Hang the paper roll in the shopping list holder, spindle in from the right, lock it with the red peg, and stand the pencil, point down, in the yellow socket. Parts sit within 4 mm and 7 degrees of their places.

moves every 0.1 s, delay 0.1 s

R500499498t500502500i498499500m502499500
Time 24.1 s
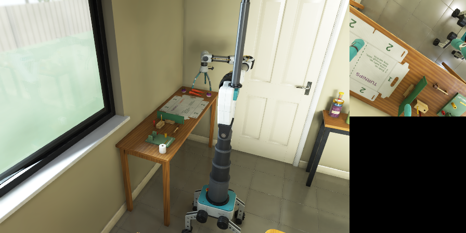C529 R567722789500600500465500406175t500404700i583548700m417548700e654656759

Rt500502499i496498500m504498500
Rt500502499i483490505m517490505
Rt500504500i483490505m517490505
R501498499t500507500i483490504m517490504
Rt500507501i483490503m517490503
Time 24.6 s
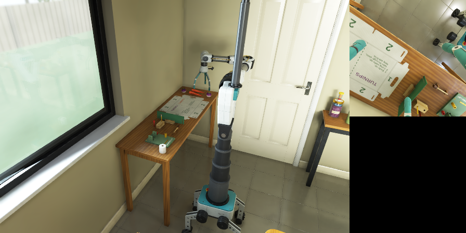C529 R567722789500600500466500406147t500410699i565537704m435537704e654656759

Rt500508500i483490502m517490502
Rt500509501i483490502m517490502
Rt500508500i483490500m517490500
Rt500508500i483490500m517490500
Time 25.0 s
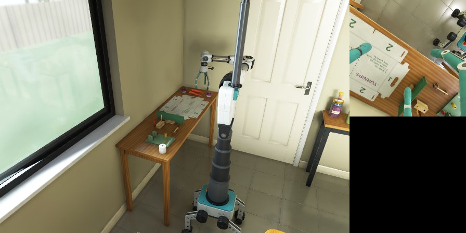C529 R567722789500600500466500406107t500421700i544525707m456525707e654656759

Rt500508500i483490499m517490499
Ri483490498m517490498
Ri483490497m517490497
Ri483491496m517491496
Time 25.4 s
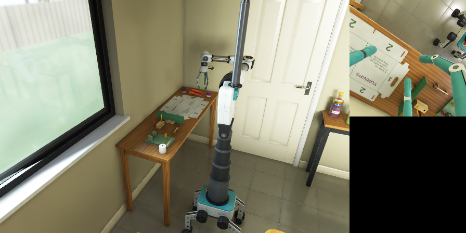C529 R567722789500600500466500406069t500428700i522513705m478513705e654656759

Ri484491496m516491496
Ri489494496m511494496
hold
R500498497
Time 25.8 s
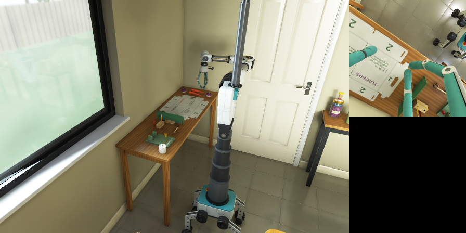C529 R567722789500600500466500406045t500429700i506504700m494504700e654656759

R500497497
hold
hold
hold
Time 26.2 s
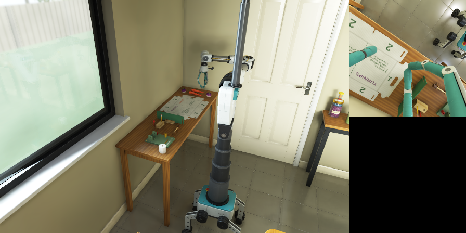C529 R567722789500600500466500406044t500429700i506504700m494504700e654656759

R497501491500498501500
R493503483499495502500
R486508472498490504500
R480513463497487505500
R474518454496483507500
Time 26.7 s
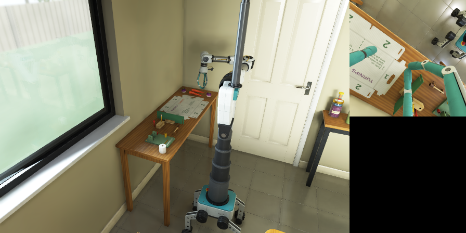C529 R564724783497600498472498404044t500429700i506504700m494504700e654656759

R471521447495481507500
R469523444495480508500
R468523443494479508500
R468524443494479509500
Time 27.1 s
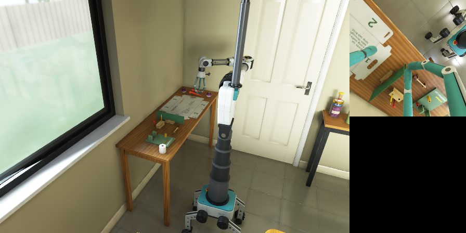C529 R554731765490599492495491401044t500429700i506504700m494504700e651657761

R468524443494479509500
R467523443495479509500
R467523443495479509500
R467523444495479508500
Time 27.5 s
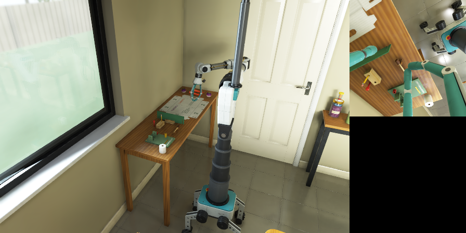C529 R542740745484597482521486403044t500429700i506504700m494504700e643661765

R468524444494479508500
R468524443494479508500
R467524444494479509500
R467524443495480509500
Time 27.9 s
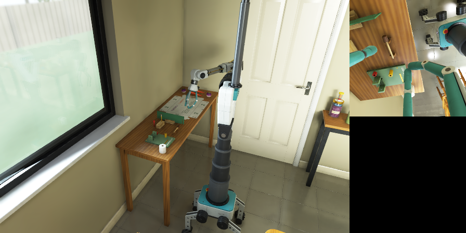C529 R531748726481594471546483413044t500429700i506504700m494504700e630668770

R467524444495480509500e457526508
R467524443495480509500e454525506
R466523444495479509500e451527503
R467524443495479509500
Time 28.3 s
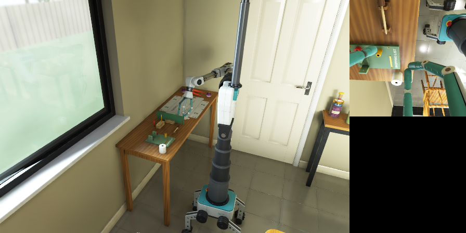C529 R519756706480590461567483428044t500429700i506504700m494504700e613678772

R467524443495479509500
R467524443494480508500
R466524444495480508500
R466524444495480509500
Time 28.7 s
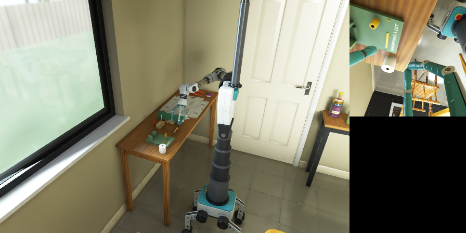C529 R507765687483585451584486448044t500429700i506504700m494504700e594690770

R467523445495480509500
R471521450495482508500e454524481
R474518456496484507500e460520481
R478516463497486506500e466517482
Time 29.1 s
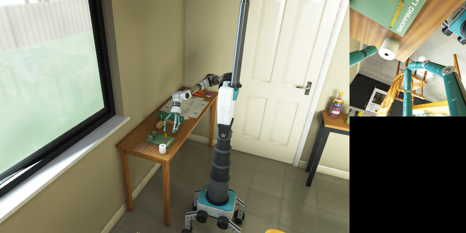C529 R497772668488581442595492469044t500429700i506504700m494504700e576700763

R480515466497488506500e471517482
R482516468497489505500
R483517470497489505500
R487516476498492504500
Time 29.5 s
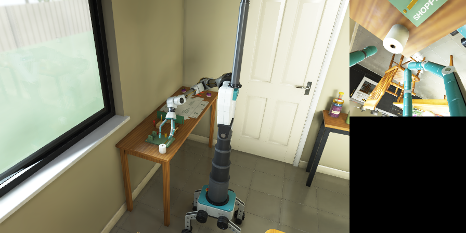C529 R490778656492578437599497484044t500429700i506504700m494504700e566706756

R491513484499494503500
R496508491
hold
hold
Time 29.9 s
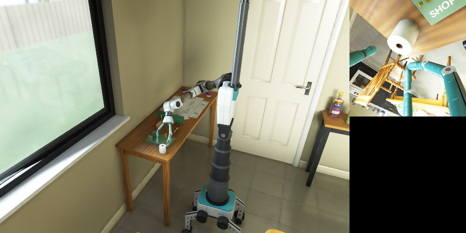C529 R487782651494576436600500491044t500429700i506504700m494504700e562709753

hold
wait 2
R500506500
R500513501
R500522502500500499500
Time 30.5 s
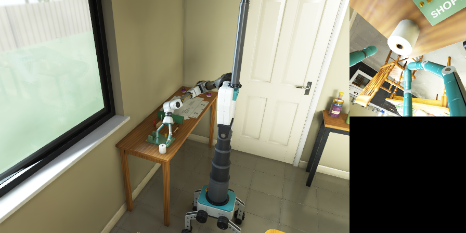C529 R486784651494576436600500491044t500429700i506504700m494504700e562709752

R500527502
R500528500
R500525499501501500500
R499520499
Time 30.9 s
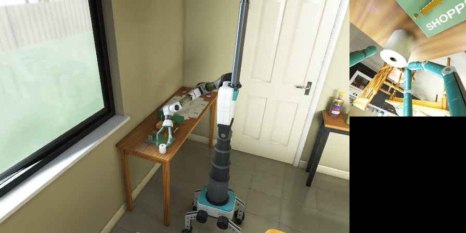C529 R486793652495576435600499491044t500429700i506504700m494504700e562713750

R499515499
R498509500
hold
hold
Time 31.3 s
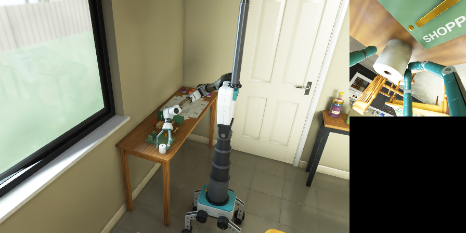C529 R486798652494577436600499490044t500429700i506504700m494504700e562715749

hold
Rt500502500i498498500m502498500
Rt500504500i496497500m504497500
hold
Rt500504500
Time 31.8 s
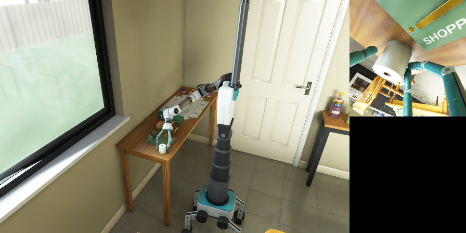C529 R485798652494577436600500490041t500431700i505502700m495502700e562715749

Rt500504499
Rt500504500
Rt500505500
Rt500506500
Rt500501500
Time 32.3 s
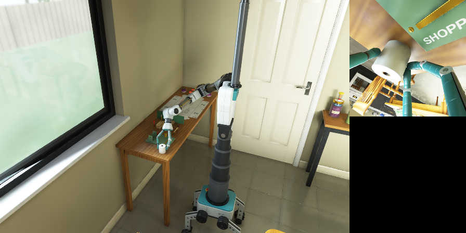C529 R485798652494577436600500490036t500438699i505502700m495502700e562715749

Rt500506500i489495495m511495495
Rt500513500i482490491m518490491
Rt500518499i477488488m523488488
hold
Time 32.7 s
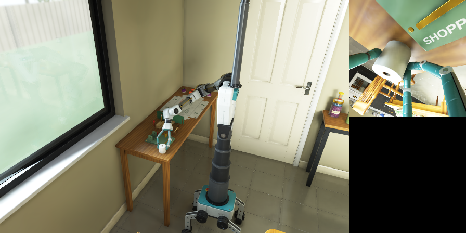C529 R485798652494577436600500490033t500440699i504501699m496501699e562715749

R501499498t500518500i476488489m524488489
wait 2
R501492499500501499500t500517499
R500485499499502498500
R499480500497507493500
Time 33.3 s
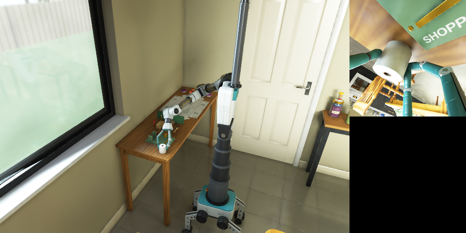C529 R486796652494577436599498489032t500440699i504502700m496502700e562714749

R500479500495511489500e501491506
R500479501493515485500e502491507
R499479502493516484500
R498480503493516484500
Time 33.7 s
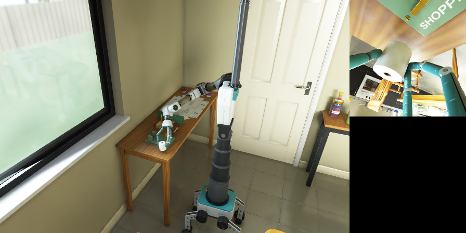C529 R485789653495573432595482475032t500441699i504502700m496502700e562712751

R498480503493516484500
R497480504492516484500
R497480505492516484500
R496481507492516484500
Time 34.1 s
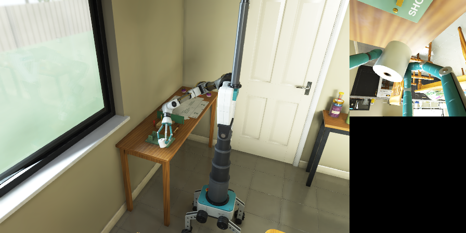C529 R484782654495567426584462460032t500440699i504502700m496502700e564710753

R495482507493516484500
R494483508493516484500
R493484509493516484500
R492486511493516484500
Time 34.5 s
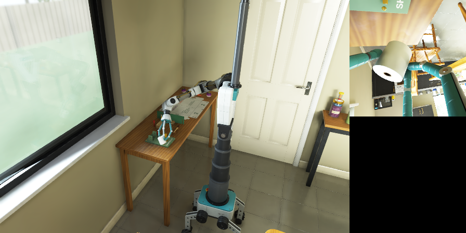C529 R482776657493562422566444450032t500440699i504502700m496502700e566709755

R492487512493516484500e505494505
R491489513493516484500e504494505
R490490514493516484500e503495504
R490493514493516484500e505497504
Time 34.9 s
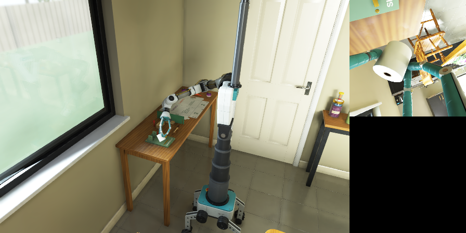C529 R478772661489557419543429445032t500440699i504502700m496502700e567707756

R490494514492516484500e505498503
R490495514493516484500
R490496515493517484500
R489498515493517484500t500511499i481499492m520492490
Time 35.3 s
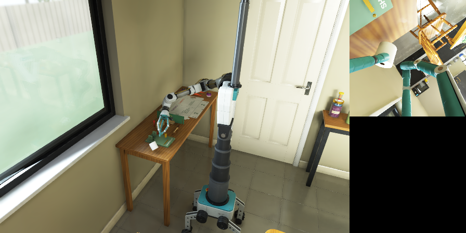C529 R475771666485553416521419445032t500456698i491486693m507498696e568706757

R490499515493516484500t500501501i517516510m486505505
R493499510495511489500t500504502
Rt500503502
Rt500505500
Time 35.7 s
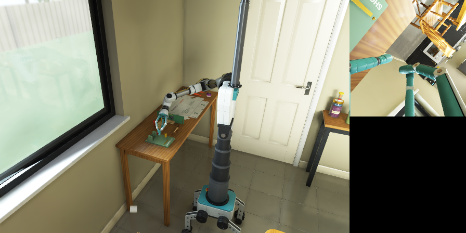C529 R471770671479550416498414450020t500462700i498495697m499506700e570706758

Rt500506500
Rt500506500
Rt500505500
Rt500506500
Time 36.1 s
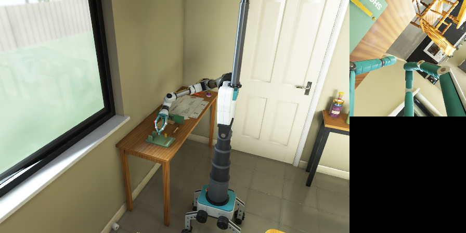C529 R471770671479550416497414450014t500470700i502497698m497505700e570706758

Rt500506500
hold
Rt500505500
Rt500506500
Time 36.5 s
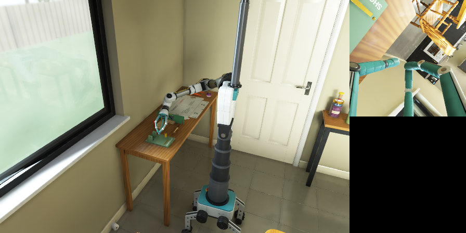C529 R471770671479550416497414450010t500476700i503498699m496505700e570706758

hold
Rt500505500
Rt500505500
Rt500505500
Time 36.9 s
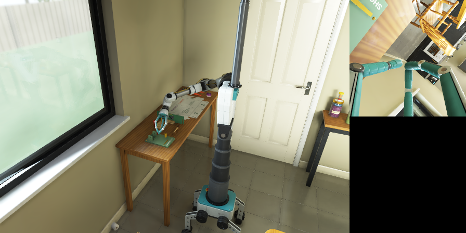C529 R471770671479550416497414450005t500483700i503498699m496504700e570706758

Rt500505500
R501498497t500503500i507508501m494502500
R501497491502500498500t500496500i512511501m489504500
R501496482505500496500t500489500i516512500m485507499
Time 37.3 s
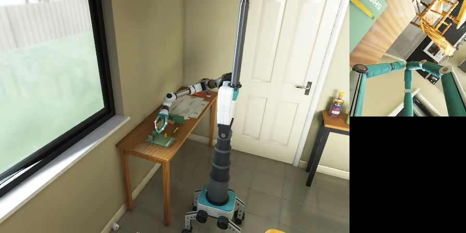C529 R471770670479550416497414449010t500487700i509505700m491506700e570705758

R501494469509500493500t500484500i516510500m484509500
R501493459513499490500t500483500i516509500m484509500
R501492450516499488500t500483500i516509500m484509500e459477488
R501491446517499487500t500483500i516509500m485509500e451474482
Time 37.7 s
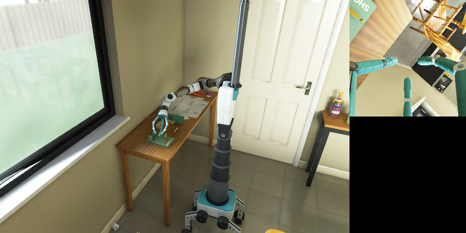C529 R472769659486562423489422439055t500466700i529517700m471517700e560700756

R501491444518500486500t500483500i516509500m485509500
R501491443518500486500t500483500i515509500m485509500
R502491443518500486500t500483500i515509500m484509500
R501492443518499486500t500483499i515509499m484509499
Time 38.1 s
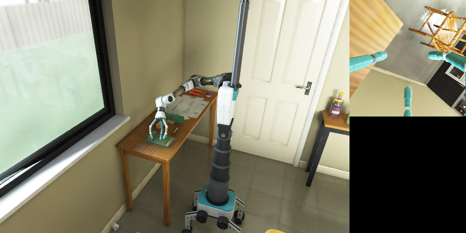C529 R473768641498578438478439424099t500444700i548528700m452528700e541692745

R501492443518499486500t500483499i516509499m484509499e444477445
R501492442517499486500t500483500i516509500m484509500e446477437
R502493442517499486500t500483500i516509500m485509500
R501493443517499486500t500487500i512507500m489507500
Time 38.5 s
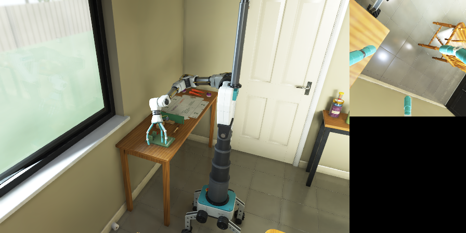C529 R474766623513588455470460413145t500421700i568540700m432539700e523685724

R501494446517499487500
R501494451515500489500i502501500
R502495461511500492500
R502496472507500495500m499500500
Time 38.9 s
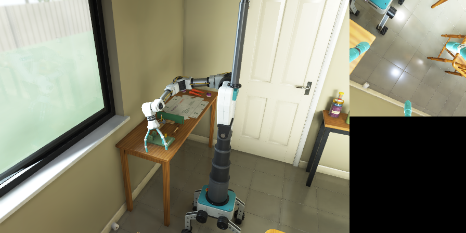C529 R475765607526592471467481408159t500414699i575543700m426543700e512681699

R502497485
hold
hold
R501499499500500500500
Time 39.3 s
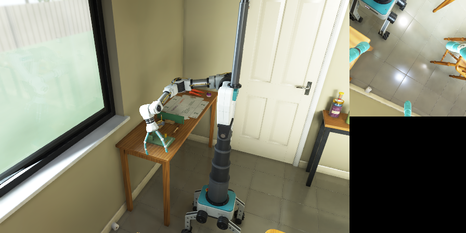C529 R475764603528593474467484407160t500414699i575543700m425543700e511680694

R501499499
hold
B500502500
B501509500
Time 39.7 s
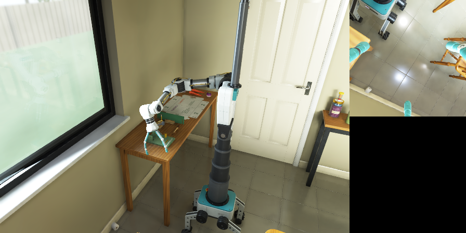C529 R475764603528592474467484407160t500414699i575543700m425543700e511680694

B502518500
B503528500
B504537500
B505546500
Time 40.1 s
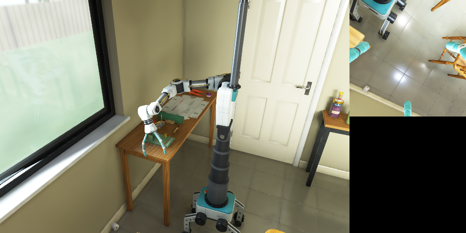C529 R471764594528592474467483407160t500414699i575543700m425543700e505681682

B505552500
B506558500
B507562500
B507565500
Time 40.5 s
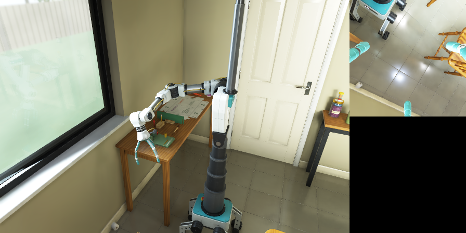C529 R460764571528592474467484407160t500414699i575543700m425543700e495681660

B507568500
B507569500
B507569500
B507568500
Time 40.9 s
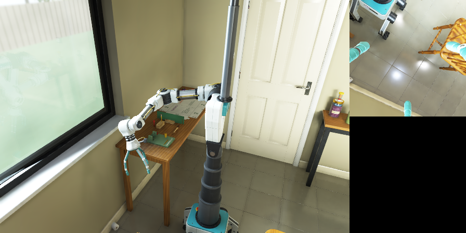C529 R447764545528592474467484407160t500414699i575543700m425543700e482680635

B507565500
B507560500
B506555501
B505548501
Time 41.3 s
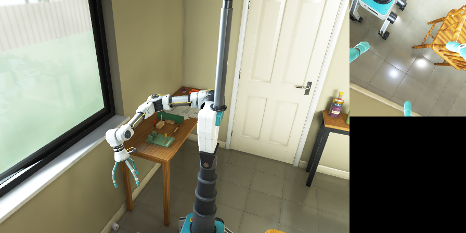C529 R435764520528593474467484407160t500414699i575543700m425543700e470680612

B504540500
B503532500
B502524500
B502514500
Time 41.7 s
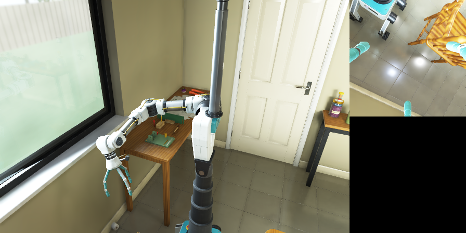C529 R428764507528593474467484407160t500414699i575543700m425543700e464680599

B502506500
B509506500
B520513500
B532523500
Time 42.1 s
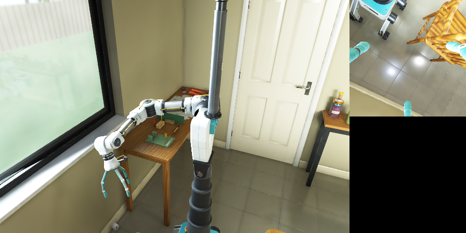C529 R426764507527593474467484407160t500414699i575543700m425543700e462680598

B541531500
B547535501
B548534501
B544531500
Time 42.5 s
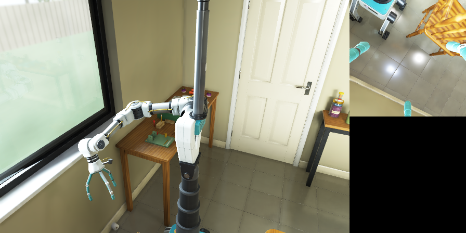C529 R401764498528592474467484407160t500414699i575543700m425543700e436681588

B538525500
B528517500
B515509501
hold
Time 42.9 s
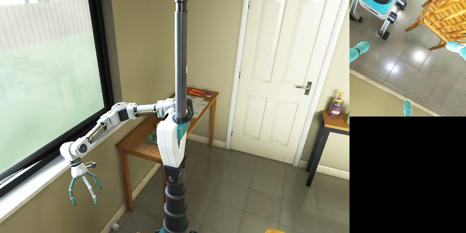C529 R386765494528592475467485407160t500414699i575543700m425543700e422680586

hold
hold
hold
hold
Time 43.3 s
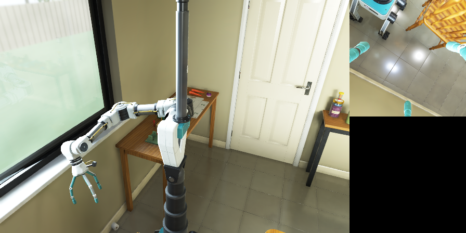C529 R387764496528592474467484407160t500414699i575543700m425543700e422680587

hold
hold
hold
hold
